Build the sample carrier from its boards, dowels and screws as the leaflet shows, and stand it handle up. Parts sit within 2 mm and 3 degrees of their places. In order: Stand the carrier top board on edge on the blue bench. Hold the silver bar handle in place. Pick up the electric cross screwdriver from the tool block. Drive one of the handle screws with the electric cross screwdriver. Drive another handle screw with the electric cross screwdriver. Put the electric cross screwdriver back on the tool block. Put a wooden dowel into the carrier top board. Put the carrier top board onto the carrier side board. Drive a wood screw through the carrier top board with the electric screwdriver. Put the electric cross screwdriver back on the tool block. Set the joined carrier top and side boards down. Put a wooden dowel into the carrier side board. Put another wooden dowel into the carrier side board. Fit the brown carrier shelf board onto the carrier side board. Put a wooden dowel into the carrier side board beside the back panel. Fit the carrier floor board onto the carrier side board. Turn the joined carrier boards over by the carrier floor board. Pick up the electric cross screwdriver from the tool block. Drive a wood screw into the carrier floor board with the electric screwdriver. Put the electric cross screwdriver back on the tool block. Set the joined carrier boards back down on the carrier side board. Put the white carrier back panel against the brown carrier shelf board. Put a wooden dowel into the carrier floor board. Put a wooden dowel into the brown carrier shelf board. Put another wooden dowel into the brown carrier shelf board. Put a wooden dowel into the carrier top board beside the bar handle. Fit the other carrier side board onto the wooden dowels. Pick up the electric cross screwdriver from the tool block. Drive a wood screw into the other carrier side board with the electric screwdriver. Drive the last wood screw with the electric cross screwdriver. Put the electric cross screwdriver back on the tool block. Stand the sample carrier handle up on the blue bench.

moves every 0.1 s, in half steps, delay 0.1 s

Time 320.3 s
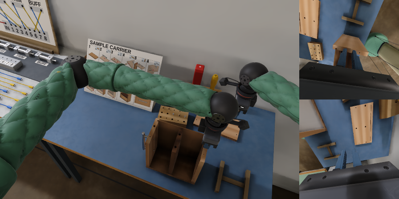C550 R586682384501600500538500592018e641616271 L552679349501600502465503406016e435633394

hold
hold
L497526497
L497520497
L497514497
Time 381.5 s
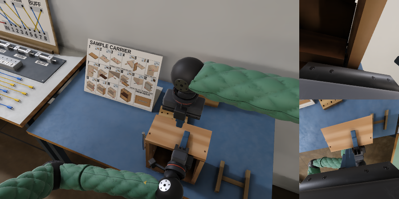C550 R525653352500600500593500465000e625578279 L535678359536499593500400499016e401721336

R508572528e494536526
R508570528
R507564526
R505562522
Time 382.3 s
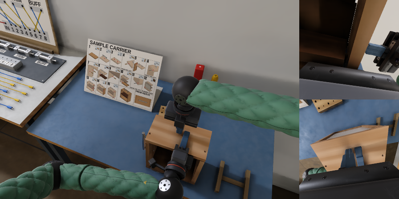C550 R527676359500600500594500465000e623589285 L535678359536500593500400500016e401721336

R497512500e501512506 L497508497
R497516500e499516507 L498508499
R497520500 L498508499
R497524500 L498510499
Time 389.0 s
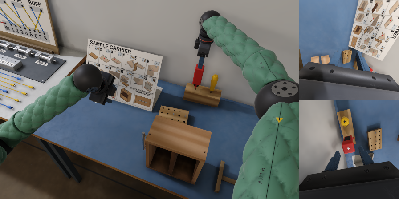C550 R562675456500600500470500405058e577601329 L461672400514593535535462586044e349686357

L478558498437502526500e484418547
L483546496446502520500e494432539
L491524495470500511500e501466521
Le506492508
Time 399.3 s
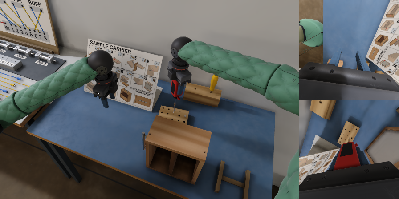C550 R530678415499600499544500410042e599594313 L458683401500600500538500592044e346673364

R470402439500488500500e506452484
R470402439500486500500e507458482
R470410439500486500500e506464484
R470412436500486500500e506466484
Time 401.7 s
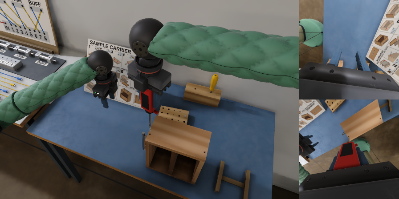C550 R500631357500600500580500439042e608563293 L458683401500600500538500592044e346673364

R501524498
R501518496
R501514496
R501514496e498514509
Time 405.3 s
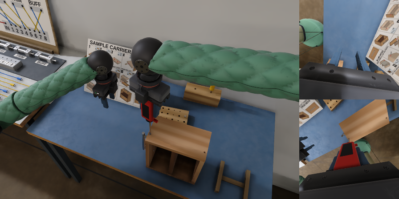C550 R500642358500600500580500440042e609569296 L458683401500600500538500592044e346673364

R503520497
R503520497
R501520496
R501520496
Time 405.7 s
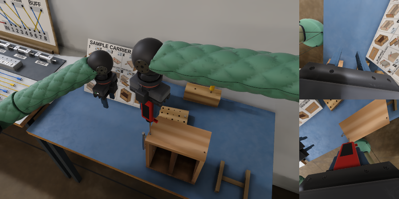C550 R500642358500600500580500440042e609569296 L458683401500600500538500592044e346673364

R501520496
R501522496
hold
hold
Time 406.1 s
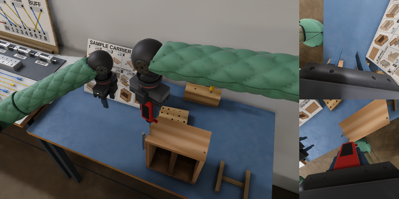C550 R500642358500600500580500440042e609569296 L458682401500600500538500592044e346673364

hold
R503520497
R503520497
R501522496
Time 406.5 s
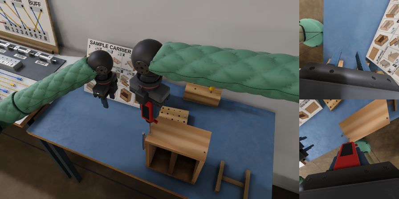C550 R500643358500600500580500441042e609570296 L458683401500600500538500592044e346673364

hold
hold
hold
R503520497
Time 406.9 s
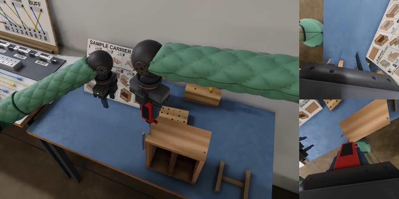C550 R500643358500600500580500441042e609570296 L458682401500600500538500592044e346673364

R503522497
hold
hold
hold
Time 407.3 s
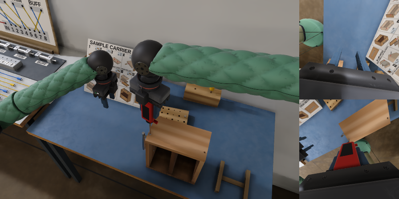C550 R500643358500600500580500441042e609570296 L458682401500600500538500592044e346673364

R501520496
R501522496
hold
hold
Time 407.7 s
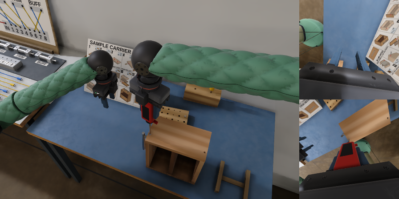C550 R500644358500600500581500441042e609570296 L458682401500600500538500592044e346673364

hold
hold
hold
hold
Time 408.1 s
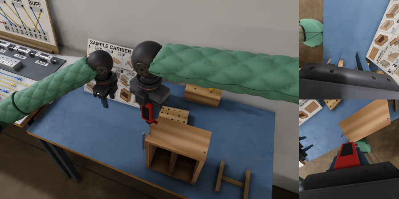C550 R500644358500600500581500441042e609570296 L458683401500600500538500592044e346673364

hold
R503522497
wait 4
R501522496
hold
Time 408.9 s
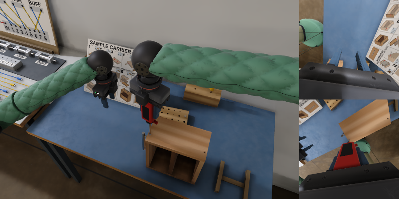C550 R500644358500600500581500441042e609570297 L458683401500600500538500592044e346673364

hold
R503514497
R503504497
R503492497
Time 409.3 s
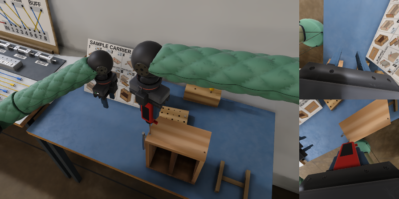C550 R500644358500600500581500441042e609571296 L458683401500600500538500592044e346673364

R501478496
R499460494
R501452493e495482496
R501464493 L499496494
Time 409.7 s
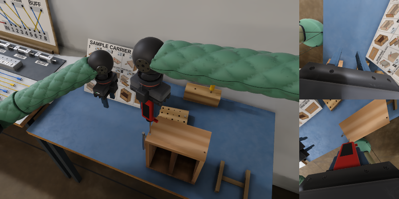C550 R500639358500600500580500439042e609568295 L458683401500600500538500592044e346673364

hold
hold
hold
hold
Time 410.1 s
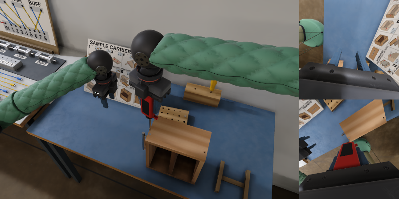C550 R500637358500600500580500439042e609567295 L457682401500600500538500592044e346673364

hold
R501498496
hold
hold
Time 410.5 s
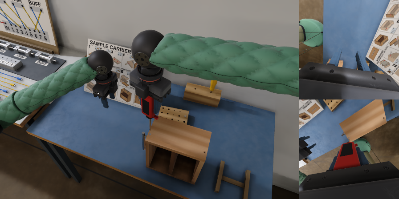C550 R500637358500600500580500439042e609567295 L458682401500600500538500592044e346673364

R500496497
hold
R503490500
R516462516500504500500
R531434534500508500500e501486493
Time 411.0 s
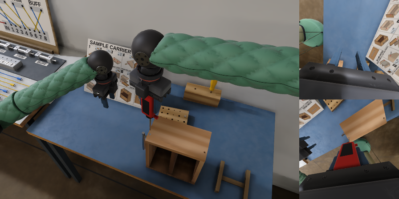C550 R501635359500600499579500439042e609566294 L458683401500600500538500592044e346673364

R548434555502514501500e501488493
R560454571502516501500e501500498
R567488579500518500500e501518508
R569510583500518500500e499528517
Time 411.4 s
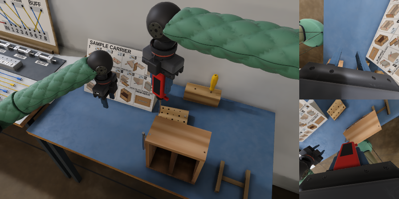C550 R511625371499600500573500432042e610564292 L457682401500600500538500592044e346673364

R567532579501518498500e498534522
R562546573501518498500e495536525
R556558565501516498500e495544527
R552566562500514500500e493548530
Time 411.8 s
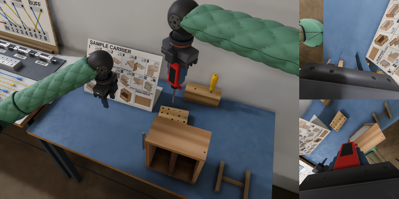C550 R525635390499600499563500422042e610571295 L458683401500600500538500592044e346673364

R549572557503514500500e492552532
R546578554503512500500e492556532
R543586549501512498500e489560535
R538588545500510500500e486560535
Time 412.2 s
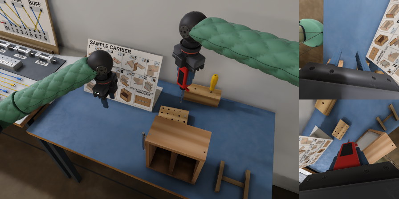C550 R534649400499600499556500417042e610577298 L458682401500600500538500592044e346673364

R535594542500510500500e485562534
R534592541503510500500e484560531
R532592537503510500500e482562534
R531594534501508498500e480564533
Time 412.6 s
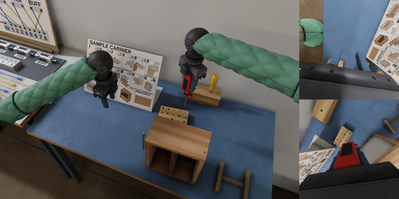C550 R542672411499600499549500413042e608590304 L458682401500600500538500592044e346673364

R520588522500506500500e479560532
R511576512
R503544503
R500512497
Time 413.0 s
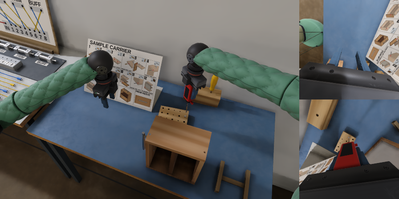C550 R545688415499600499547500412042e606599307 L458683401500600500538500592044e346673364

hold
hold
hold
R501496498
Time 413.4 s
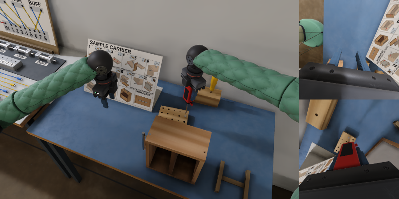C550 R545688415499600499547500412042e606599307 L457682401500600500538500592044e346673364

hold
R501494498
hold
hold
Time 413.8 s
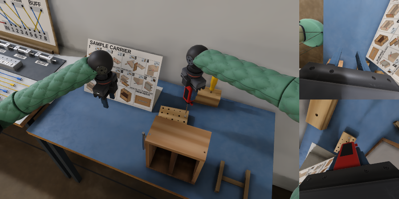C550 R545688415499600499547500412042e606599308 L458683401500600500538500592044e346673364

hold
R501510496
R501526496
R501526496501500498500
R501512498
